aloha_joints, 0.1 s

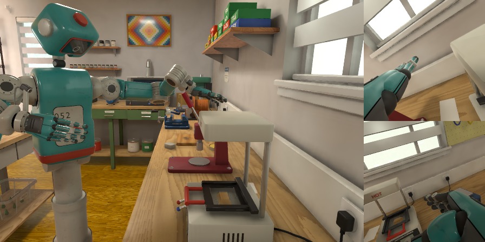R joints 27 26 -1 120 -103 70 -126, 344 -65 337, -8 95 -31, 99 10 4, 63, tips 10 -8 81, 14 69 82, 3 70 83, -8 70 80, -19 69 68. L joints 4 81 18 116 41 -90 89, 332 388 331, 42 4 -91, -35 -91 -20, 19, tips 37 -69 49, 17 -94 64, 3 -102 67, -12 -95 64, -26 -80 58. Torso joints 516. Camera 883 -236 459, -73 65 -20, 67 75 1
[0.073, 1.411, 0.307, 2.028, 0.712, -1.567, 1.561, 0.30, 0.037, -0.069, 0.049, 0.017, -0.094, 0.064, 0.003, -0.102, 0.067, -0.012, -0.095, 0.064, -0.026, -0.080, 0.058, 0.472, 0.461, -0.009, 2.089, -1.800, 1.226, -2.207, 1.00, 0.010, -0.008, 0.081, 0.014, 0.069, 0.082, 0.003, 0.070, 0.083, -0.008, 0.070, 0.080, -0.019, 0.069, 0.068, 0.516]

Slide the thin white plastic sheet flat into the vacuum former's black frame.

[0.114, 1.453, 0.030, 1.845, 0.641, -1.379, 1.509, 0.30, 0.037, -0.069, 0.049, 0.018, -0.095, 0.064, 0.003, -0.101, 0.067, -0.012, -0.095, 0.064, -0.026, -0.081, 0.056, 0.474, 0.462, -0.008, 2.090, -1.799, 1.227, -2.205, 1.00, 0.010, -0.008, 0.081, 0.014, 0.069, 0.082, 0.003, 0.070, 0.083, -0.008, 0.070, 0.080, -0.019, 0.069, 0.068, 0.516]
